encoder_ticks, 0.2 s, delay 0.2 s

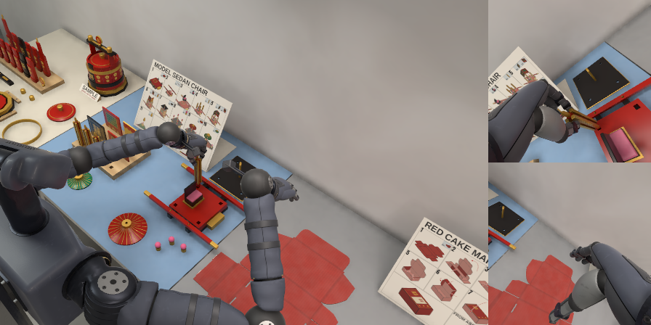R joints 74 59 -45 111 66 -95 40, 541 -300 372, 0 0 -100, 100 0 0, 96, tips 15 -12 123, 21 106 124, 4 106 125, -13 107 122, -28 104 102. L joints 55 18 -48 85 25 -85 43, 657 93 178, 1 0 -100, -100 1 -1, 6, tips 15 -32 124, 16 -61 125, 6 -45 62, -10 -43 56, -22 -42 51. Torso joints 740. Camera -124 -688 1353, 55 41 -73, 64 -77 6
2888,2720,1534,3306,2797,968,2506,96,15,-12,123,21,106,124,4,106,125,-13,107,122,-28,104,102,2673,2250,1507,3017,2333,1086,2532,6,15,-32,124,16,-61,125,6,-45,62,-10,-43,56,-22,-42,51,740

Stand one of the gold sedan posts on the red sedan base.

2888,2720,1534,3306,2797,968,2506,96,15,-12,123,21,106,124,4,106,125,-13,107,122,-28,104,102,2662,2252,1504,3019,2327,1095,2535,0,17,-40,122,17,-51,122,6,-45,62,-10,-44,55,-22,-42,51,740
